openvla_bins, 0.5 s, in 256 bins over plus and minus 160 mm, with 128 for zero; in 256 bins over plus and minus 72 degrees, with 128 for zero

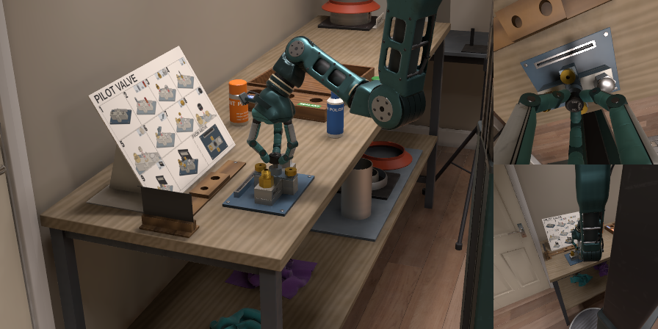R 64 -19 1756, 3 92 40, 95 -15 27, 20, tips 0 -18 150, 13 8 150, -19 11 151. Base. Camera 1636, -3 -91 -40

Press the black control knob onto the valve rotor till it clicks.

127 127 127 128 128 128 0 128 104 145 155 143 156 99 144 156 128 128 128
